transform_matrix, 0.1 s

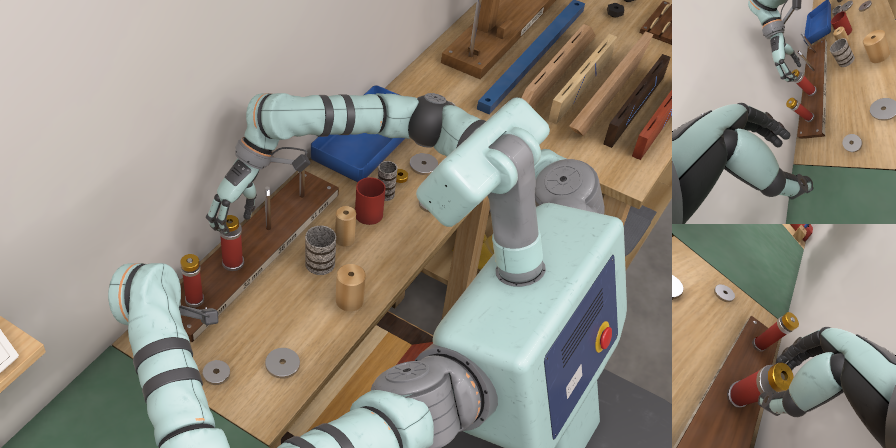R 613 7 133, 0 0 -100, 25 97 0, 38, tips 14 16 104, 18 66 106, 4 69 107. L 487 304 252, 0 0 -100, -64 77 0, 49, tips 12 -9 105, 18 -70 106, 3 -70 105. Base. Camera -167 884 1350, 38 -58 -72, -82 -57 3
right matrix: -0.969 0.249 0.000 0.613 0.249 0.969 0.004 0.007 0.001 0.004 -1.000 0.133; gripper: 0.038; thumb: 0.014 0.016 0.104; index: 0.018 0.066 0.106; middle: 0.004 0.069 0.107
left matrix: -0.765 -0.644 -0.003 0.487 -0.644 0.765 0.004 0.304 0.000 0.005 -1.000 0.252; gripper: 0.049; thumb: 0.012 -0.009 0.105; index: 0.018 -0.070 0.106; middle: 0.003 -0.070 0.105
base: 0.000 0.000 0.000

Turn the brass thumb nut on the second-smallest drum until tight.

right matrix: -0.967 0.256 0.003 0.642 0.256 0.967 -0.002 0.003 -0.003 -0.002 -1.000 0.132; gripper: 0.034; thumb: 0.012 0.016 0.104; index: 0.017 0.062 0.106; middle: 0.003 0.061 0.105
left matrix: -0.765 -0.644 -0.004 0.488 -0.644 0.765 0.005 0.303 0.000 0.006 -1.000 0.251; thumb: 0.013 -0.008 0.105; index: 0.018 -0.071 0.106; middle: 0.003 -0.071 0.105
